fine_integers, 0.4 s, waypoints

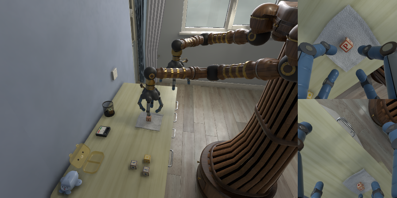R 585 -220 939, 0 0 -100, 0 100 0, 195, tips 0 -110 179, 109 0 179, 0 109 179, -109 0 179. L 726 65 852, 1 0 -100, -1 -100 0, 70, tips 0 46 179, 45 0 179, 0 -44 179, -44 0 179. Camera 543 968 1588, 17 -80 -57, -98 -20 -2
58503,-21990,93918,0,-31390,-4,19540,0,-10960,17892,10943,1,17897,2,10940,17898,-10942,2,17898,72646,6457,85213,-31415,92,-157,6986,0,4554,17899,4536,36,17880,26,-4392,17903,-4354,42,17881

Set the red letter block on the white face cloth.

58513,-21993,93934,2,-31397,35,19540,0,-10956,17894,10935,2,17900,2,10935,17900,-10936,2,17900,70985,7548,88148,-31389,85,-32,9009,0,5480,17887,5436,36,17880,26,-5527,17892,-5510,43,17898
